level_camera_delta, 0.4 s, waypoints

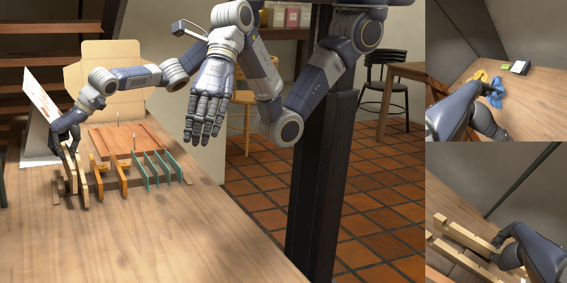R -411 456 1126, -4 100 0, -92 -4 -40, 6, tips 15 35 124, 23 56 126, 9 56 125, -9 41 58, -20 38 54. L -24 257 793, -15 99 4, 18 -2 98, 96, tips 15 12 123, 21 -106 124, 4 -106 125, -13 -107 122, -28 -104 102. Base. Camera 1328, 1 34 94, 100 -3 0

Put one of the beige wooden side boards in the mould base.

R557425582496464543494t504532484i496482492m496486492r500500499l501500500 L500500501 B500500500
